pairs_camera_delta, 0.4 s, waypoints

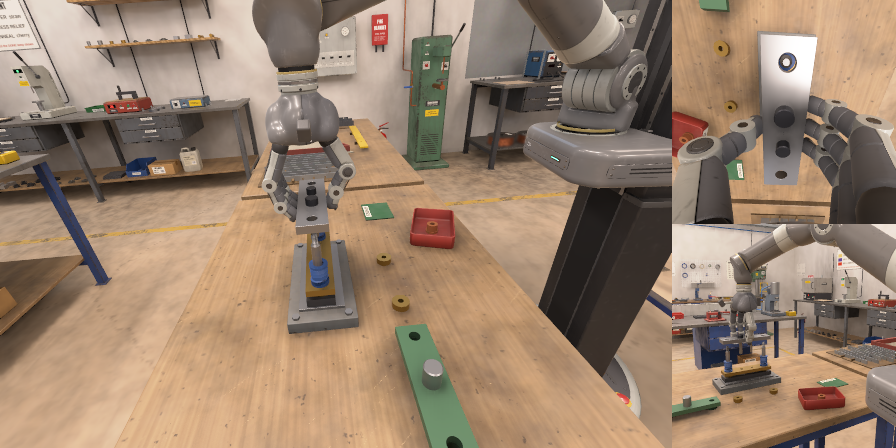R -43 -43 541, 7 87 48, -100 9 -3, 44, tips 0 -35 175, 30 32 178, 0 32 178, -30 32 178. Camera 1261, -7 -87 -48

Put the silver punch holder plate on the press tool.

position x=+2 y=+16 z=+9 rotation rx=+0.0 ry=+0.1 rz=+0.1 grip=-15 thumb thumb_x=+0 thumb_y=+32 thumb_z=-12 index index_x=+0 index_y=-18 index_z=-5 middle middle_x=+0 middle_y=-18 middle_z=-5 ring ring_x=+0 ring_y=-18 ring_z=-5
